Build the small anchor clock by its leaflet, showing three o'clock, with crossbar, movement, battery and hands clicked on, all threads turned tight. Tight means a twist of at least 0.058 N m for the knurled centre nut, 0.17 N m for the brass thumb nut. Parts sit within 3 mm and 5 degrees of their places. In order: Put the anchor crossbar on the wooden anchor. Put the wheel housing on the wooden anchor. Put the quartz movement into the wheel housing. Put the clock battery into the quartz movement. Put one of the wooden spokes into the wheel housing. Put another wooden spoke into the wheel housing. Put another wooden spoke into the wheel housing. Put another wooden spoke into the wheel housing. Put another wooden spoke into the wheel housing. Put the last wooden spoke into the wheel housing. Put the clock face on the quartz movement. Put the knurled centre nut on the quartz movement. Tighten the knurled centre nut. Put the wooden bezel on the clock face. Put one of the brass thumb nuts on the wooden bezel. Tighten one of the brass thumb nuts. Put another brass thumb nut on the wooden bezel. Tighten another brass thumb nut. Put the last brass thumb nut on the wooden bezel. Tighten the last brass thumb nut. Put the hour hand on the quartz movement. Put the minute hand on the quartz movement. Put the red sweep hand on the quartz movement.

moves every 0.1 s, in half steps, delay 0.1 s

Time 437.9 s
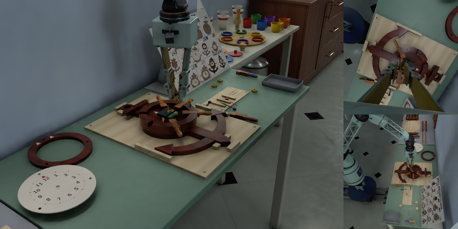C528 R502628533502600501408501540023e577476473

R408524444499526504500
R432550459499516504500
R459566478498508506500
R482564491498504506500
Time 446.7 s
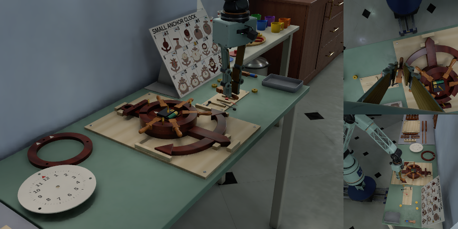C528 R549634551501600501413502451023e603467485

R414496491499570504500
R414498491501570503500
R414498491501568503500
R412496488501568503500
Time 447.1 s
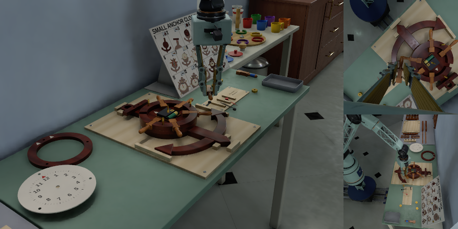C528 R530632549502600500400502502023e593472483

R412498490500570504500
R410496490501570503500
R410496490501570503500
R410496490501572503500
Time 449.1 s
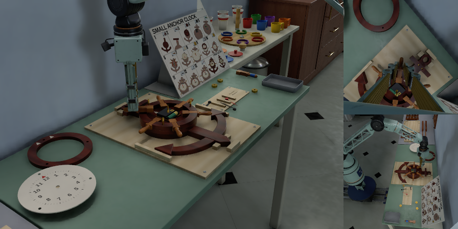C528 R468642542500600501498499600023e554503482

R500510500
R500510500
R500508500
R500506500
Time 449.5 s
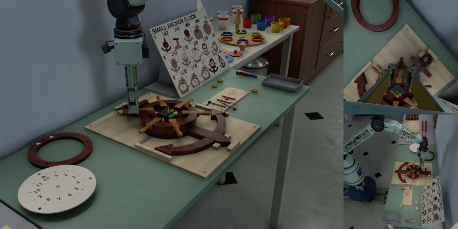C528 R468644542500600501499499600023e554504482

hold
hold
R500506500
R500512500
R500514500
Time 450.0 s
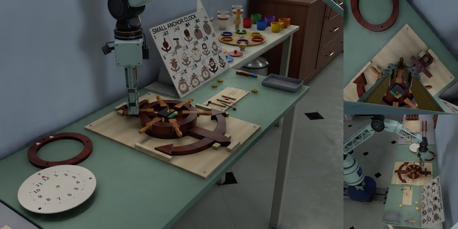C528 R468645542500600501499499600023e554504482

R500510500
R500506500
hold
hold
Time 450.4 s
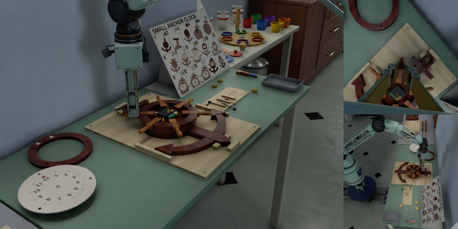C528 R468647542500600501499499600023e553505483

R500500500500500500510
R500500500500500500506
hold
hold
hold
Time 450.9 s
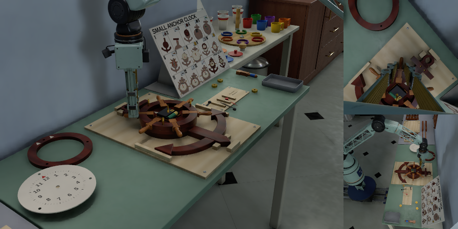C528 R468647542500600501499499600029e553505483

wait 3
R500488500
R497474497
R489468479
R478470455500500500491
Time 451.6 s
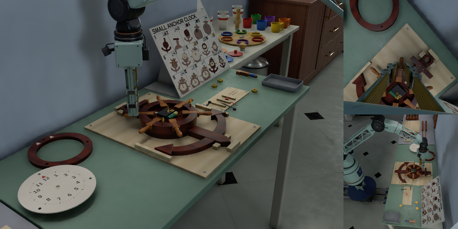C528 R468644542500600501499499600029e554504482

R464478425
R452486401
R444496387
R445496385
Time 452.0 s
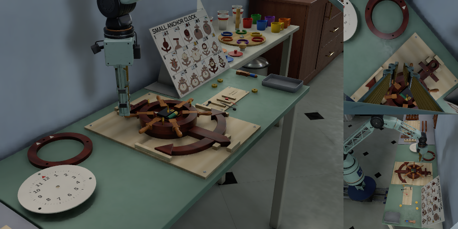C528 R460640527499600501499499600020e551500473

R444496383498500499500
R444498383
R441500384
R445498385
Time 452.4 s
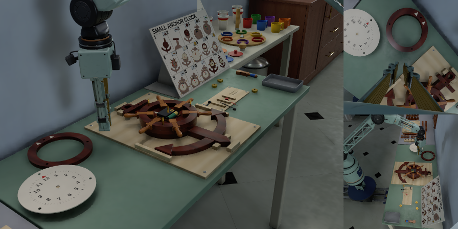C528 R448639501500600501499499600020e544500458

R448498393
R455498404
R461500421
R471500440
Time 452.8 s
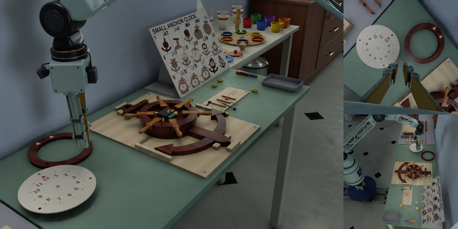C528 R436638478501600502499498600020e537502445

R481500461
R489500477
R495500490
hold
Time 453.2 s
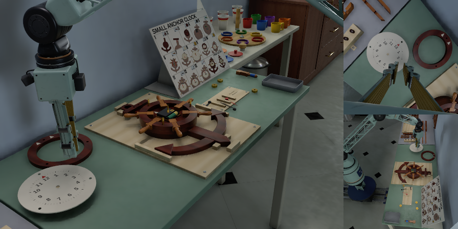C528 R432638468501600501499499600020e535503440

hold
hold
R500488500
R501476498500498500500
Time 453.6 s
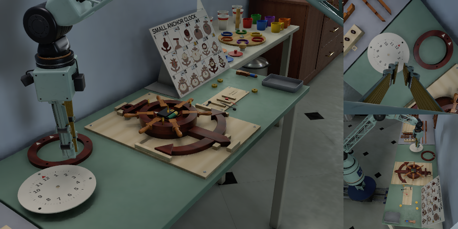C528 R432638468500600500499500600020e535503440

R504474482506488502500
R507488464512474502500
R511500455523454502500
R509506459532436501500
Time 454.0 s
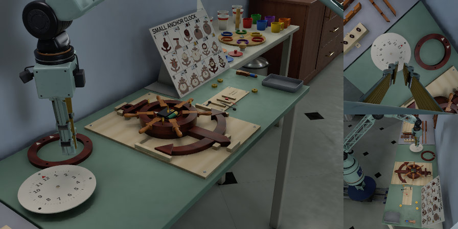C528 R432634464499600504489496599020e537499436

R508508462533428497500
R506508466533426493500
R508512469532424489500
R506510468532424484500
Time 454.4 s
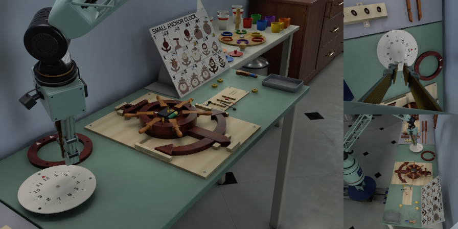C528 R434636456492597524442476578020e540492423

R505510470531426480500
R507512471532430478500
R507512471533432476500
R506512468533432474500
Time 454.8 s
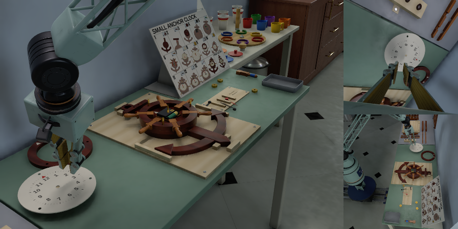C528 R436639450487591540407475528020e541490412

R505514470535434470500
R507512471536436467500
R507512471537436465500
R507512471539438464500
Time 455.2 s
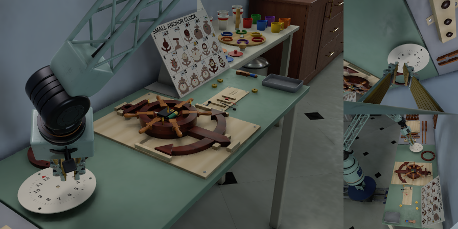C528 R437641443482583554404496473020e539492401

R507512471545440461500
R506512468547442460500
R507514471550444457500
R506512472555444457500
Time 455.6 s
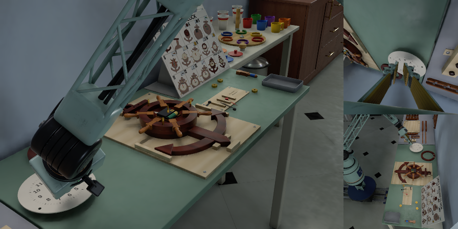C528 R438644436476570567431536438020e537496389

R507514471559446456500
R507514471562450455500
R506518468566454456500
R507520464567458459500
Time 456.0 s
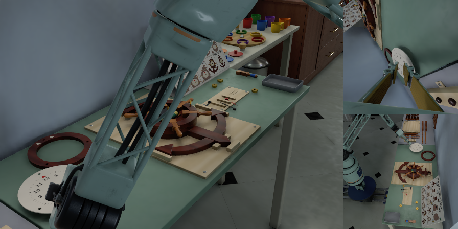C528 R440646430465549580478579442020e532506377

R508528460556468470500
R509536465539480481500
R507536481522492491500
R504528495
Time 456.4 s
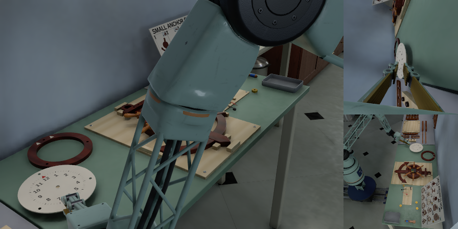C528 R441652422453527584511596476020e526521364

hold
R502504501
hold
hold
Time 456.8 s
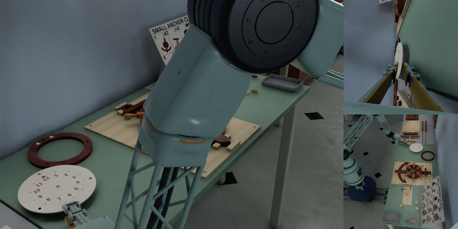C528 R442656421453524585512597479020e524526363

R495502509
R489504517
R486508525
R484506526
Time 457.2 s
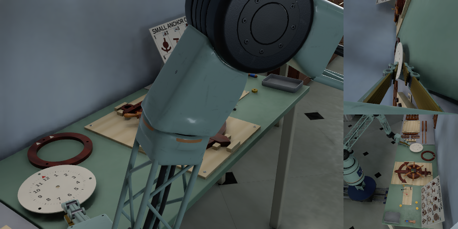C528 R440656424453524585512597479020e523527364

R486506525
R491506518
R493506512
R494504511500498500495
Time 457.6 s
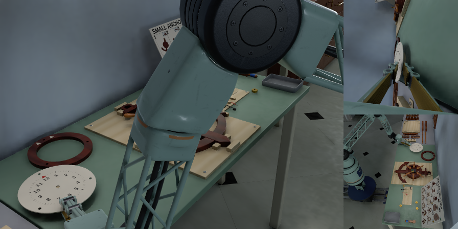C528 R438658428453524585512597479020e521528368

R497500507
R499496504
R500496500
R500498500
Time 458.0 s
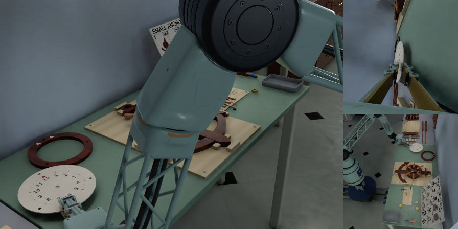C528 R437657430452524585512597479015e521528369

hold
R500500500500500500485
hold
hold
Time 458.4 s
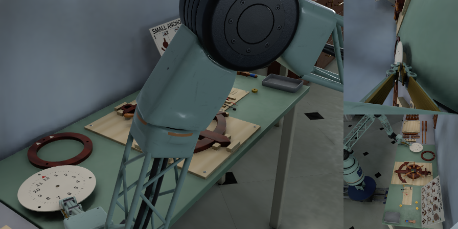C528 R437657430452524585512597479005e521528369

hold
hold
hold
R500496500
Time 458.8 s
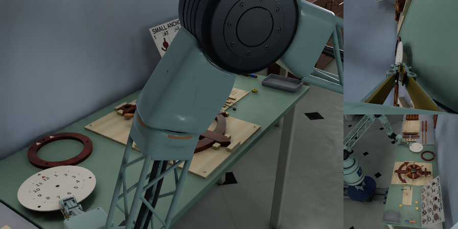C528 R437657430452522585511598481004e521529369

R500488500
R502480501
R502476501
R500472500
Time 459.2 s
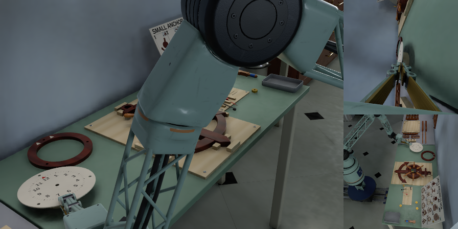C528 R437654430452522585511598481003e522527369

R501468503
R511456515
R525446531
R548452559504500501500
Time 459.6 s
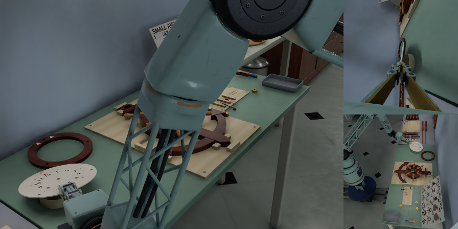C528 R439646432452524584512597479002e525519371

R567466583506500502500
R577482597507500505500
R582492601509502505500
R582496601511504504500
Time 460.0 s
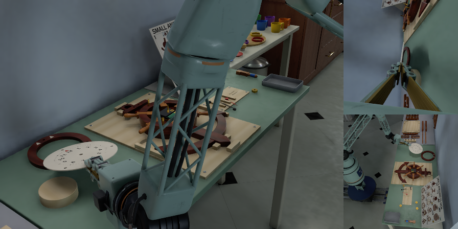C528 R453639450449521583510598481002e529508383

R580496601511504504500
R582498601509504504500
R581498603509502505500
R579496602511502506500
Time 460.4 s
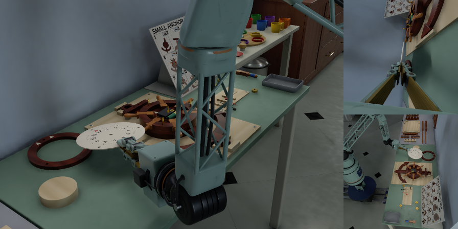C528 R471638472448515584508599487002e528508399

R581496603511502506500
R582496601511502506500
R582498601511500506500
R580498601511500506500
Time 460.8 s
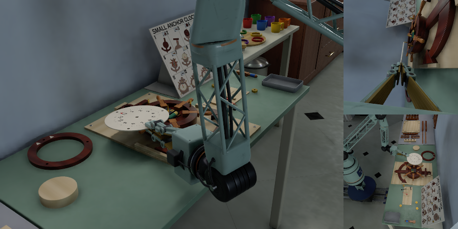C528 R489637493446509584504600492002e526511420

R578498600511500506500
R571500591
R562506579507502503500
R548514559506502502500
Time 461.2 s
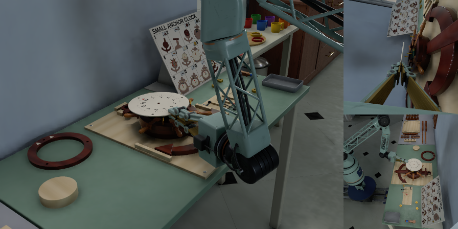C528 R505637514445504583502600497002e528518448

R530524539
R514524520
R505522508
R500512500
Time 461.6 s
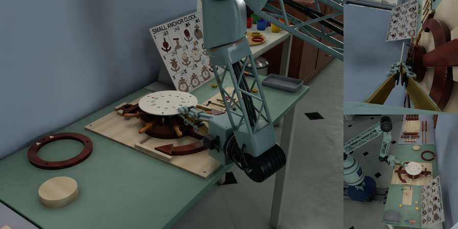C528 R511642521445502584501600499002e529525462

hold
hold
hold
R500502500
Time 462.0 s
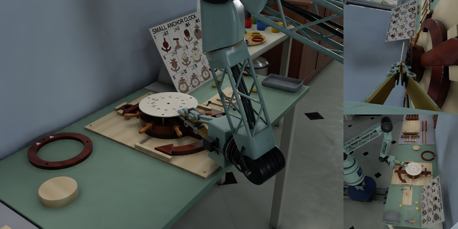C528 R511643521446502584501600499002e528527462

R500504500
R500508500
R500510500
R500512500
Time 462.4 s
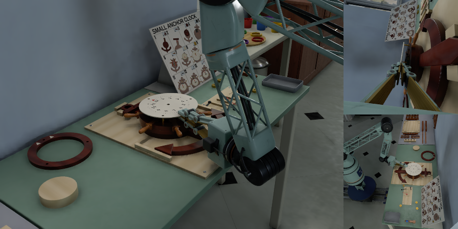C528 R511644521446502584501600499002e528528462

R500512500
R500508500
hold
hold
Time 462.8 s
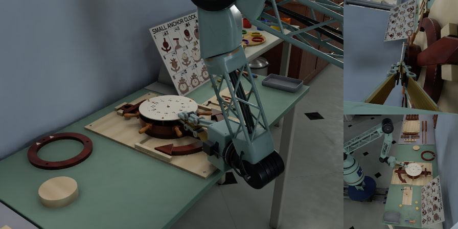C528 R511646521446502584501600499002e527531463

R500500500494500498500
R500500500491500495510
R500498500493500495506
hold
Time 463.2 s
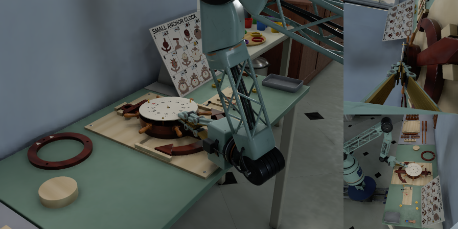C528 R511646521446506584503600495002e528528462

R500496500
R499494502
hold
R500500500
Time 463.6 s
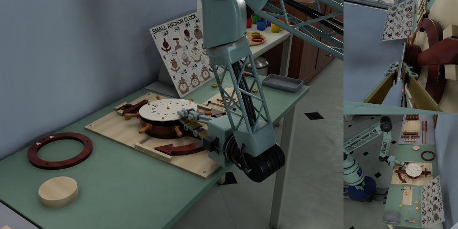C528 R511645521446507584504600494012e529525462

R502502494
R506504489
R507504488
R508504490
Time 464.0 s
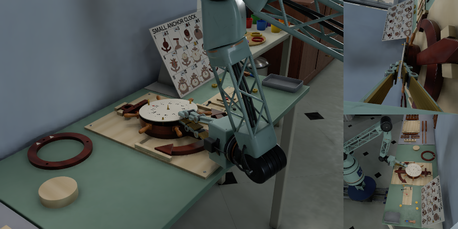C528 R512646520446507584504600494012e528526461

R508504490
R509504488
R508502486
R508500486
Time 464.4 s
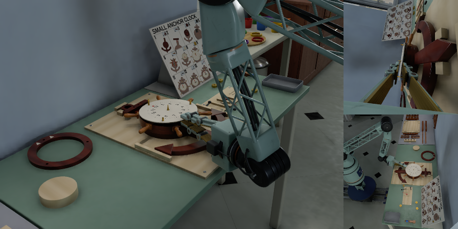C528 R514646517446507584504600494012e527528460

R508500484
R510500485
hold
R503500499
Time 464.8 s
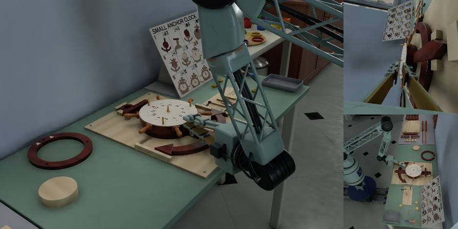C528 R516646514446507584504600494012e525529457

hold
hold
R500488500
R501476503501500498500
R511468517500506489500
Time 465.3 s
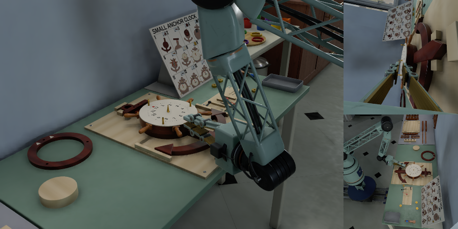C528 R516645514446507584504600494012e525528456

R520472533498512478488
R526480540496520464500
R528490540492528454500
R524496533485530454500
